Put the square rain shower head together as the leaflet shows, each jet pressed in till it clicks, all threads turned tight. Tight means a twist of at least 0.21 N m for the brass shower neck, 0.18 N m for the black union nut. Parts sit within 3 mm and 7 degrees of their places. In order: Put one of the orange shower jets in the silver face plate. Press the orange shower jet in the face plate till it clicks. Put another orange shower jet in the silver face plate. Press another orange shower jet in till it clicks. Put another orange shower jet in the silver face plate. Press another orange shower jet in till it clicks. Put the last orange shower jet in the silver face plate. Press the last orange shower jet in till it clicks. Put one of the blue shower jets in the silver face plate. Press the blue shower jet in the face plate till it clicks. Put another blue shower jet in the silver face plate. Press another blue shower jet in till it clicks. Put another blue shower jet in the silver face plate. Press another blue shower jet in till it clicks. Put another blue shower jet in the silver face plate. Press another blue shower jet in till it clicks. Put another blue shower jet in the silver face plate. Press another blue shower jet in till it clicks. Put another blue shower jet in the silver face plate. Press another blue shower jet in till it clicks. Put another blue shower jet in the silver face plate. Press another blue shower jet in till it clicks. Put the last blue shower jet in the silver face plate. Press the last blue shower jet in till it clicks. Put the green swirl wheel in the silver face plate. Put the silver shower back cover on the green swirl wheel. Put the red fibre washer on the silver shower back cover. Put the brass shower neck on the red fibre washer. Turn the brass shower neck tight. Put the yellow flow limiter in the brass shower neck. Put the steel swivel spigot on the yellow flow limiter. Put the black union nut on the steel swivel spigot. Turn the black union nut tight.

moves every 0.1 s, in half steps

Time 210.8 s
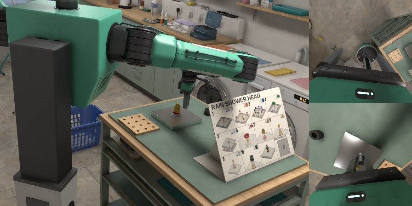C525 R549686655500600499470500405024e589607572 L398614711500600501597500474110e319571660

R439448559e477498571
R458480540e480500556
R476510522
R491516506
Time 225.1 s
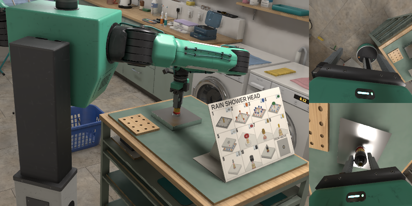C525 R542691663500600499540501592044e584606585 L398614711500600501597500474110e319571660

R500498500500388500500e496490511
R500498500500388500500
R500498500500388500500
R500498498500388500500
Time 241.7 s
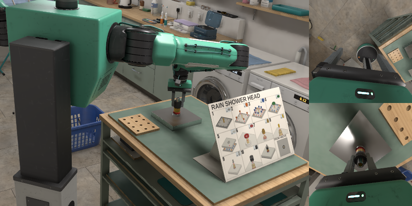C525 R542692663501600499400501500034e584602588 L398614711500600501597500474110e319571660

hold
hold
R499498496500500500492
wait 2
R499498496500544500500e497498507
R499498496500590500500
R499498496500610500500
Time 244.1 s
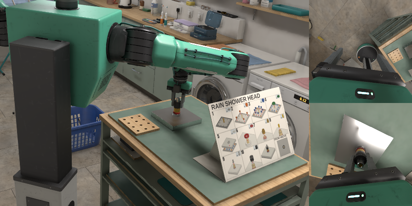C525 R541692663500600500589500454034e584609584 L398614711500600501597500474110e319571660

R498498498498610500500
R498498498500610500500
R498498498500610500500
R498498498500610500500
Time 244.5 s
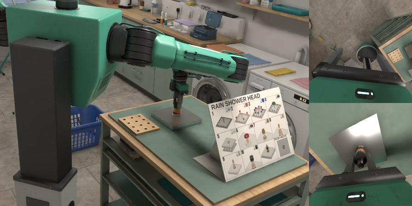C525 R541692663500600500528500404034e584612583 L398614711500600501597500474110e319571660

R498498498500606500500e495508505
R498500498500582500500
R498500498500556500500
R498500498500542500500
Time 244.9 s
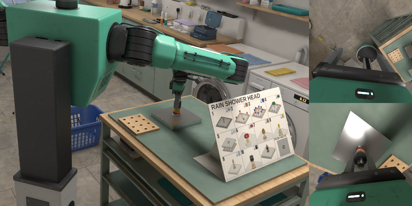C525 R541692663500600500475500403034e583613583 L398614711500600501597500474110e319571660

R500502498500540500500
R500502498500540500500
R500504498500538500500
R497504497500526500500
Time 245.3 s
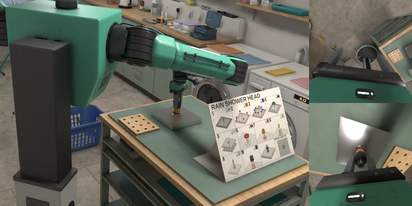C525 R541692663500600500451500413034e583615583 L397614711500600501597500474110e319571660

hold
hold
hold
R500498498500500500500
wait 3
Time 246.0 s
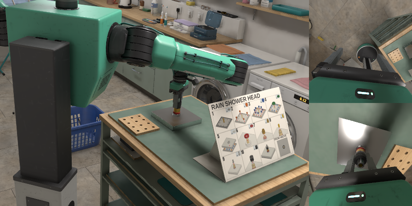C525 R541692663500600500449500414034e583615583 L398614711500600501597500474110e319571660

R500498498500500500516
hold
hold
hold
R498496498
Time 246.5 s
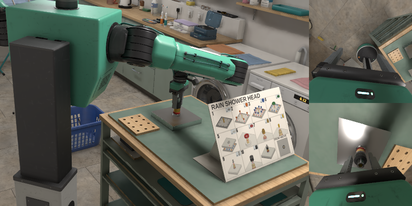C525 R541692663500600500449500414050e583615583 L398614711500600501597500474110e319571660

R498480498
R499458496
R499442496500502502500
R499438496
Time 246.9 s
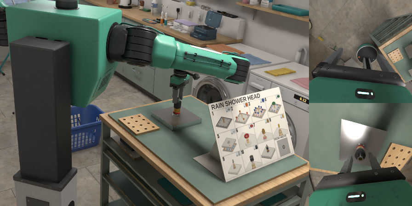C525 R541683663500600500448500415050e584612582 L398614711500600501597500474110e319571660

R495430489500498500500
R493422479500494498500
R485420460500492500500
R477422446500492500529
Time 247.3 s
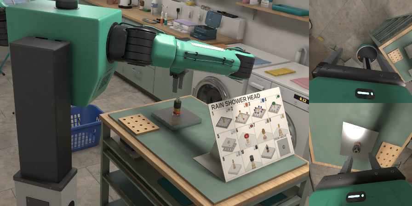C525 R539667658500600500452500412050e587607579 L398614711500600501597500474110e319571660

R475424436500492500500
R475426434498492500500e514468472
R475430436498492500500e513466475
R476438440498492500500
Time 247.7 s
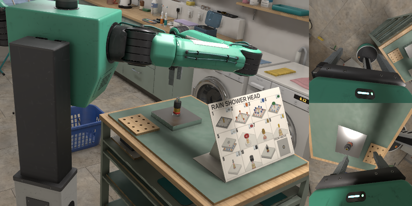C525 R534652644500600500457500410079e590600571 L398614711500600501597500474110e319571660

R482470457500494500500
R490504476500494500500
R497518488
R499508496
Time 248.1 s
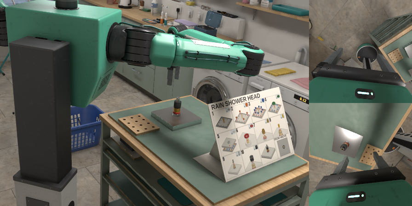C525 R532652640500600500460500408079e591599568 L398614711500600501597500474110e319571660

hold
hold
hold
hold
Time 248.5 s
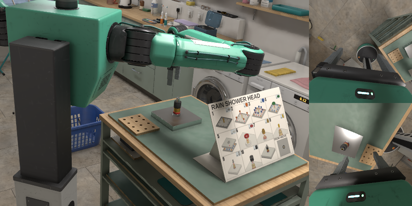C525 R532652640500600500460500408079e591599568 L398614711500600501597500474110e319571660

hold
hold
hold
hold
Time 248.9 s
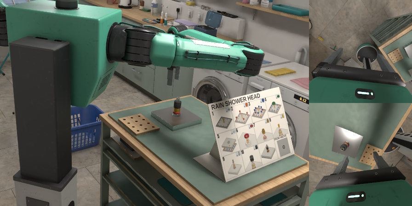C525 R532652640500600500460500408079e591599568 L398614711500600501597500474110e319571660

hold
hold
hold
hold
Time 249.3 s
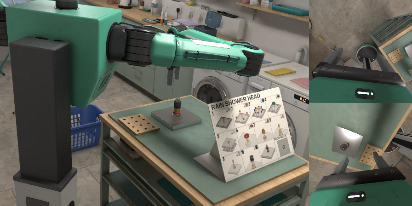C525 R532652640500600500460500408079e591599568 L398614711500600501597500474110e319571660

done
